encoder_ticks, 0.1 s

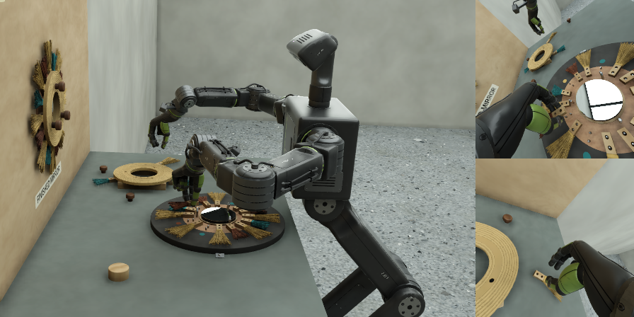R joints 76 73 -73 103 53 -79 67, 511 -447 928, 0 0 -100, 81 -59 0, 20, tips 15 29 124, 24 64 126, 6 64 125, -10 40 66, -21 40 59. L joints 88 53 -88 126 85 -54 6, 384 85 927, 1 0 -100, -38 92 0, 11, tips 15 -34 124, 23 -60 125, 6 -60 125, -10 -43 56, -22 -41 51. Torso joints 365. Base. Camera 381 1677 1580, -7 -95 -31, -100 6 6
2913,2882,1221,3215,2651,1151,2810,20,15,29,124,24,64,126,6,64,125,-10,40,66,-21,40,59,3050,2656,1049,3481,3018,1430,2118,11,15,-34,124,23,-60,125,6,-60,125,-10,-43,56,-22,-41,51,365,0,0,2048

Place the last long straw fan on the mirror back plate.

2911,2873,1219,3196,2651,1159,2802,20,15,30,124,24,64,125,6,63,125,-10,40,66,-21,40,59,3048,2645,1048,3464,3021,1430,2112,0,17,-51,118,22,-51,122,6,-52,121,-10,-44,55,-21,-41,52,365,-2,1,2048
